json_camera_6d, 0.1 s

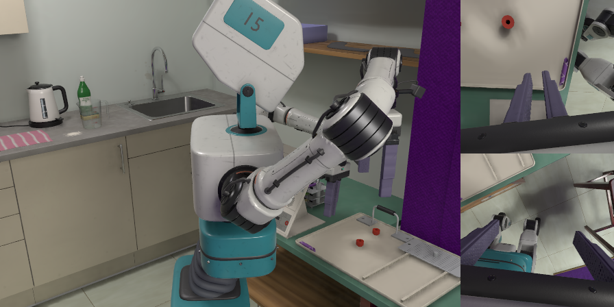R 322 56 1049, 2 94 34, 6 34 -94, 128. L 328 193 1543, -9 98 20, -62 11 -78, 18. Base. Camera 821, -2 -94 -34
{"right": {"position": [0.322, 0.056, 1.049], "rotation": [0.998, -0.043, 0.048, 0.060, 0.335, -0.940], "gripper": 0.128}, "left": {"position": [0.328, 0.193, 1.543], "rotation": [0.782, 0.192, -0.593, -0.617, 0.107, -0.779], "gripper": 0.018}, "base": [0.000, 0.000, 0.000]}

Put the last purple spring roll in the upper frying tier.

{"right": {"position": [0.322, 0.056, 1.049], "rotation": [0.998, -0.043, 0.048, 0.059, 0.336, -0.940], "gripper": 0.128}, "left": {"position": [0.285, 0.213, 1.526], "rotation": [0.659, 0.239, -0.713, -0.737, 0.013, -0.676], "gripper": 0.018}, "base": [0.000, 0.000, 0.000]}
